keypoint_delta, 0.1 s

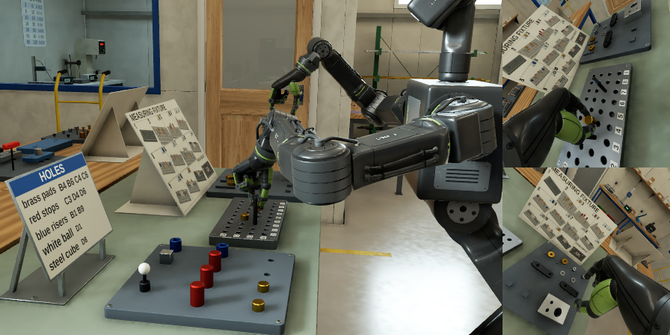R 106 177 1578, 0 100 0, -100 0 6, 28, tips 15 17 124, 15 76 125, 6 44 75, -10 40 66, -21 39 60. L 20 348 1147, 1 100 -1, 56 -1 -83, 6, tips 16 -32 124, 15 -62 125, 7 -45 63, -10 -43 56, -22 -42 51. Base. Camera 399, 0 22 97, 100 -2 0

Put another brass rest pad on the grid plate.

R500500501504500499495500499t499500500i500500500m500500500r500500499l500500500 L500510500496500505502500496t501485495i502514495m500500500r500501500l501500500 B500500500
